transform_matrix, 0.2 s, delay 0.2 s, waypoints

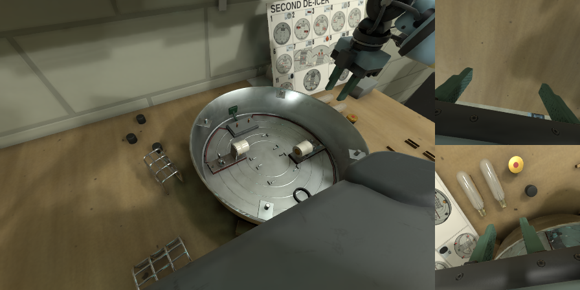R 436 -520 114, 1 0 -100, -98 18 -1, 40. L 342 412 149, 0 -1 -100, 0 -100 1, 110. Base. Head -26 52. Camera 192 -33 414, 56 -27 -78, -43 -90 0
right matrix: -0.180 -0.984 0.009 0.436 -0.984 0.180 0.004 -0.520 -0.005 -0.008 -1.000 0.114; gripper: 0.040
left matrix: 1.000 0.001 0.000 0.342 0.001 -1.000 -0.011 0.412 0.000 0.011 -1.000 0.149; gripper: 0.110
base: 0.000 0.000 0.000
head: -0.449 0.902

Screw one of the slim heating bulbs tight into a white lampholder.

right matrix: -0.008 -1.000 0.009 0.439 -1.000 0.008 0.000 -0.569 -0.001 -0.009 -1.000 0.064
left matrix: 1.000 0.000 0.000 0.342 0.000 -1.000 0.000 0.412 0.000 0.000 -1.000 0.149
head: -0.447 0.902
